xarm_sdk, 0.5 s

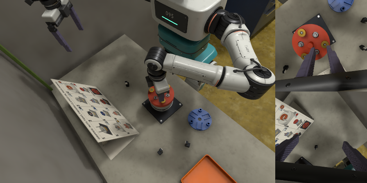R 541 -225 362, 0 0 -100, -82 -58 0, 128. L 422 198 180, -1 0 -100, 44 90 -1, 33. Base. Camera 654 481 866, -22 -47 -86, -74 65 -16
right.set_servo_cartesian([540.6, -225.3, 362.2, -180.0, 0.2, -54.8])
right.set_gripper_position(850)
left.set_servo_cartesian([422.0, 198.4, 179.8, -179.7, -0.2, 153.9])
left.set_gripper_position(217)
base.move(0.0, 0.0, 0.0)

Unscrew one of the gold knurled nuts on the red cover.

right.set_servo_cartesian([540.7, -225.5, 362.2, -180.0, 0.1, -54.8])
left.set_servo_cartesian([420.2, 213.9, 148.2, -179.8, -0.1, 134.1])
left.set_gripper_position(0)
